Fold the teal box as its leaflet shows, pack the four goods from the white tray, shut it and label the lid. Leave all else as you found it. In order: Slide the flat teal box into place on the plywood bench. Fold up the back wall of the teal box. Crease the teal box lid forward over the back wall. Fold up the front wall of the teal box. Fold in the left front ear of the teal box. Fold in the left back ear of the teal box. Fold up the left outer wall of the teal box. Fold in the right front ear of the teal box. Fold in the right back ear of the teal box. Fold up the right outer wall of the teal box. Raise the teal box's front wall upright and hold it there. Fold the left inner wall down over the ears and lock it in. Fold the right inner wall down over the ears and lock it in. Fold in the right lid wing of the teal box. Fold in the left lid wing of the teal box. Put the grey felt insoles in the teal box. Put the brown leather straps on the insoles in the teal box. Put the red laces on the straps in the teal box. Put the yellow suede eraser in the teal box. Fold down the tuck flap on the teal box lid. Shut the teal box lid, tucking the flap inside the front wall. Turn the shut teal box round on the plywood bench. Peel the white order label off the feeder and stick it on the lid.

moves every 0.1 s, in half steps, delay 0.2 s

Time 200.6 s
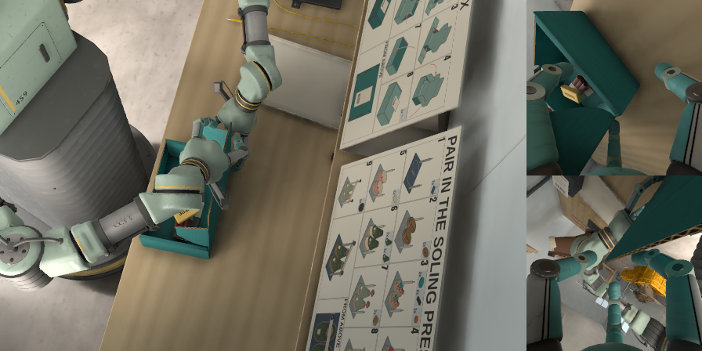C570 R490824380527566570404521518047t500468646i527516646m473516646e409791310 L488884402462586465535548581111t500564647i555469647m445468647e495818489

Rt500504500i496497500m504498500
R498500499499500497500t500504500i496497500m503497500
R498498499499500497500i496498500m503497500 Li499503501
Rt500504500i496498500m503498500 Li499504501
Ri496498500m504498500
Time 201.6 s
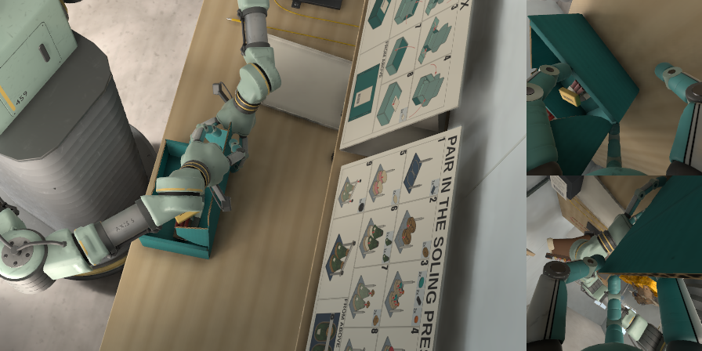C570 R491828380529566570404523518023t500479646i516510646m483510646e409792310 L488885402461585465534549580112t500564647i556466646m445468647e495818489

R498496499501500498500i496497500m504498500 Li498507501
R498498499499500497500t500504500i496497500m504498500
Rt500504501i496498500m504498500 Li498507501
R498498499499500497500i495498500m504497500
Rt500504500i495497500m504497500 Li497507501
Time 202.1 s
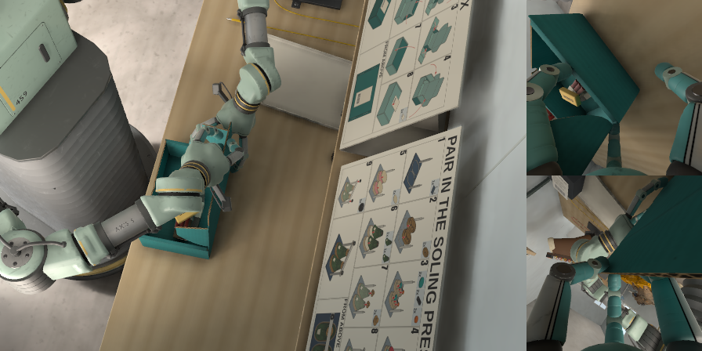C570 R491827380529565570405524518012t500485646i511506647m488507647e409792310 L488885402461585465534549580112t500564647i556467646m445468647e495818489

R498496499500500496500t500499500i495497500m504497500
Ri495496499m505497500 Li497508502
Rt500502499i498497498m501499499
Rt500514494i486491490m513493491
Rt500523487i475485479m524487480
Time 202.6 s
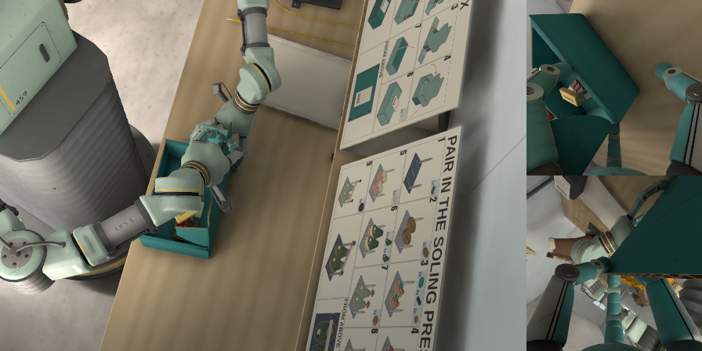C570 R491827380531565570405526518005t500485647i507504648m493503647e409792310 L487885402461585465534549580112t500564647i556467646m445468647e495818489

Rt500528482i468481470m530484472
hold
Li496508501
hold
hold
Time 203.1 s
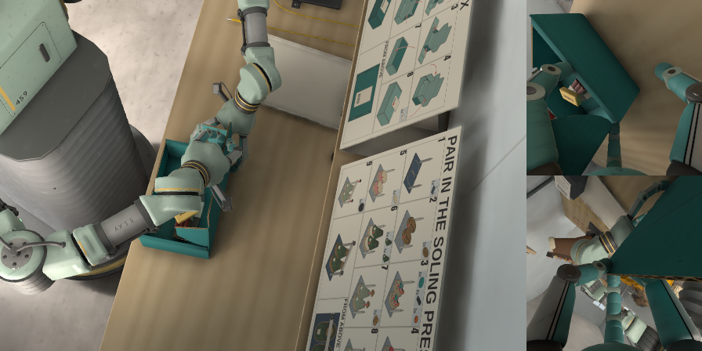C570 R491827380530565570405526518000t500489646i504504646m494502645e409793310 L487885402461585465534549580111t500564647i555468647m445468647e495818489

hold
R491498501498500484500 Li496508501
R484500502493500469500
R477502504490500455500
R473502504491502449500
R471504503491502447500e449510460 Li496509501
R470506505491502447500
